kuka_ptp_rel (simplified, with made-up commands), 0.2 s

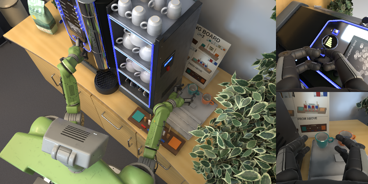R joints -11 8 17 80 128 53 -65, 731 -184 97, 89 -28 -35, -29 -96 0, 75, tips 19 -46 147, 18 45 147, -18 46 147, -18 -45 147. L joints 28 13 30 107 152 107 -18, 607 450 308, 82 32 -47, 29 48 83, 0, tips 0 1 147, 18 -11 108, -18 -11 108, -18 11 108. Torso joints 705. Base. Camera -19 -275 1493, 39 23 -89, 47 -88 -2

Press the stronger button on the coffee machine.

R: PTP_REL {A1 0.03, A2 0.18, A3 -0.09, A4 -0.21, A5 0.03, A6 -0.09, A7 0.06}
R: GRIP(75.0)
L: PTP_REL {A1 -0.55, A2 0.82, A3 -0.29, A4 -0.99, A5 -0.21, A6 -0.61, A7 0.50}
SET_base({forward 0.0, left 0.0, turn_left 0.05})
